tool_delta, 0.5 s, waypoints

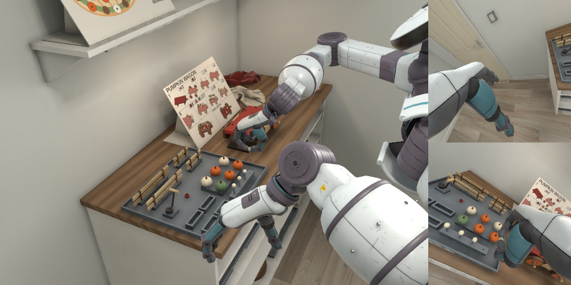R 87 773 1168, -1 100 0, -87 0 49, 0, tips 24 42 133, 27 70 135, 9 55 79. L 28 629 574, -1 100 0, 100 1 8, 119, tips 21 14 152, 30 -130 154, 6 -130 154. Base. Camera 897, -3 53 85, 100 6 0

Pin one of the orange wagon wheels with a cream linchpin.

R401561478501500533500t501505498i501494498m500501499 L501500500500500500500 B500500500
